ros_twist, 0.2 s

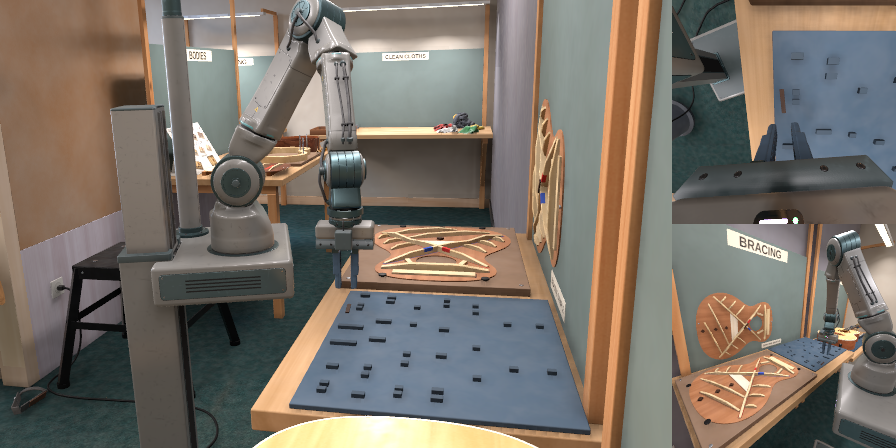R 270 -247 79, -1 1 -100, 97 -23 -1, 20. Base. Camera 134 -1399 482, 10 97 -24, 99 -11 -3

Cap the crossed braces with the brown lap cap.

twist: {linear: {x: 0.002, y: 0.021, z: -0.074}, angular: {x: -0.01, y: -0.04, z: 0.00}}
gripper: {position: 0.020}
cmd_vel: {linear: {x: 0.000, y: 0.000}, angular: {z: 0.00}}
